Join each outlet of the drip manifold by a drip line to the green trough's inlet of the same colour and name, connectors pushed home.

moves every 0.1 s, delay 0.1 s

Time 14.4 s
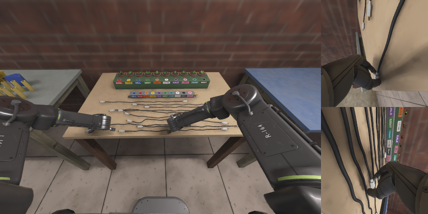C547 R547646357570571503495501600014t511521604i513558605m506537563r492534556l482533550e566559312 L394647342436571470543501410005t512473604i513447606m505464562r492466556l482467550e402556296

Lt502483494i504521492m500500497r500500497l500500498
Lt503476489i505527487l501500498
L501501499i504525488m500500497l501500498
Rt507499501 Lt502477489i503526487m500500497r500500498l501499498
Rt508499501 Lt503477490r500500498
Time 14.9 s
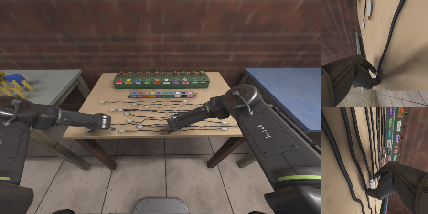C547 R547646357570571503495501600014t512521604i513558605m506537563r492534556l482533550e566559312 L394646342436571469544500410001t513470604i514450606m505463559r492466553l482467548e402557296

Rt508500501 Lm500500497r500500498l500500498
R502498499 Lr500500498l500500498
R502494499
R502488499 Lm500500498r500500498l500500498
R501483499
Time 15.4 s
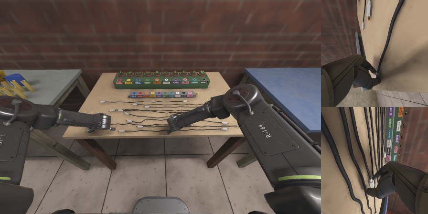C547 R547646357570571503495501600014t514521605i513558605m506537563r492534556l482533550e566558312 L394646342436570469544500410001t513471604i513450606m505463555r492466550l482467545e402557296

R500484499t501500499
Rt495500499e498490501 Li505525488m500499499r500499499l500499499
Rt494500500
R500498499
Rt498500500
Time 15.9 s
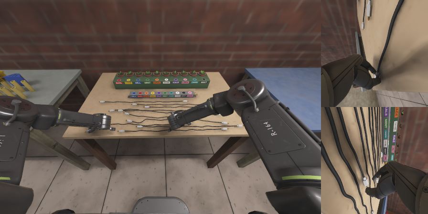C547 R547641357570571503495501600014t515520604i513558605m506537563r492534556l482533550e567554312 L394646342436570469544500410001t513471604i513450606m505462553r492466548l482466543e402556296

Lr500499499l500499500
R502499499t500503500
R508500499t500505500i500497500
R516501498501499499500t500505500
R523503497t500505500i500497500
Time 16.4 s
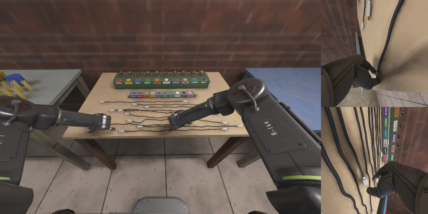C547 R549641357570571503495500600009t513525605i513556605m506537563r492534556l482533550e568554312 L394646342436571469544500410002t513471604i513450606m505462553r492465547l482465543e402556296

R527504497501498499500t500504500i500497500
R523507498t500504500i500497500
R515509498t500504500i500497500m499500500
R507511498i500496500
R503510499t499495500i499502500
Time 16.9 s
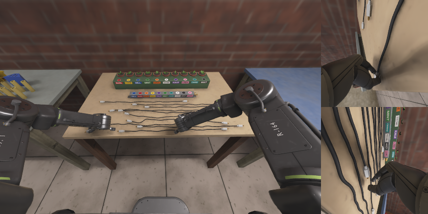C547 R556643356571570505493500600001t513530605i513552605m505537563r492534556l482533550e573554311 L394646342436570469544500410002t513471604i513450606m505462553r492465547l482465543e402556296

R501508500t499490500i499507500
hold
R500501501
hold
R499499501
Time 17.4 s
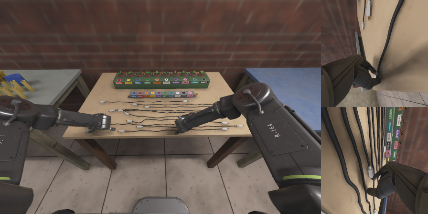C547 R557646357571570505493500600013t512521605i512558605m505537563r492534556l482533550e573556311 L394646342436571469544500410002t513471604i513450606m505462553r492465547l482465543e402556296

R499500501
R499500501
R499500501
R495499501
R489499500
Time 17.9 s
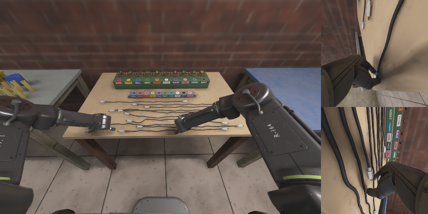C547 R556646357571570505493500600014t512521605i512558605m505537563r492534556l482533550e572557311 L394646342436570469544500410002t513471604i513450606m505462553r492465547l482465543e402556296

R484499499
R482499498
R481500498e483504503
R482500497
R486501498
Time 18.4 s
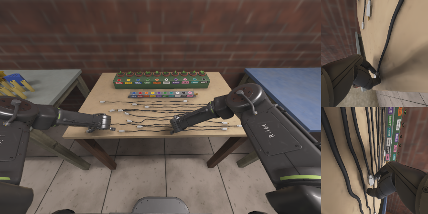C547 R549646357571570505493500600014t512521605i512558605m505537563r492534556l482533550e567558312 L394646342436570469544500410002t513471604i513450606m505462553r492465547l482465543e402556296

R492501499
hold
Rt501500500
R500500499
hold
Rt502500500
hold
Rt502503500i500498500
R500501499t501506500i500496500
Ri500496500
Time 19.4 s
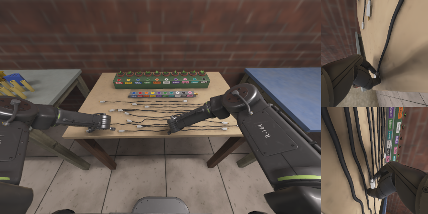C547 R547646357571570505493500600013t511521605i512558605m505537563r492534556l482533550e565558312 L394646342436570469544500410002t513471604i513450606m505462553r492465547l482465543e402556296

Rt500505500i500495500
R501499499t501505500i501495500
Rt501505500i501494500
R501500499t501505500i501493500
Rt501504498i501494498
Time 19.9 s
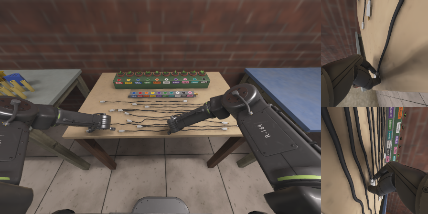C547 R547646357571570505493500600004t512528605i513554606m505537562r492534556l482533550e565558312 L394646342436571469544500410002t513471604i513450606m505462553r492465547l482465543e402556296

Rt502513495i503485494m500500498r500500498l501500499
Rt503522490i504477489m500500497l501500498
Rt503525489i505476489r500500497
Rm500500497l501500498
Rr500500498l501500498
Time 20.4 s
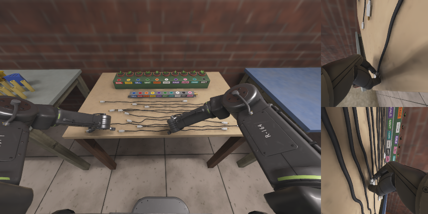C547 R547646357571570505493499600001t513530604i514551605m505537560r492534554l483533548e565558312 L394646342436571469544500410002t513471604i513450606m505462553r492465547l482465543e402556296

Rt503522490i504478490m500500497r500500498l500500498
R500496499t503523490i505477490r500500498l500500498 L501496498
R499491499m500500497r500500498l500500498 L502491499
R498481500501501501500t502521491i504480491r500500498 L507479500501501499500t503478491i504522490m500500499r499499499e497486499
R498470501501502503500t501514495i502487495m500500498r500500498l500501498e505478501 L513467502502501497500t502485495i503515495e497477498
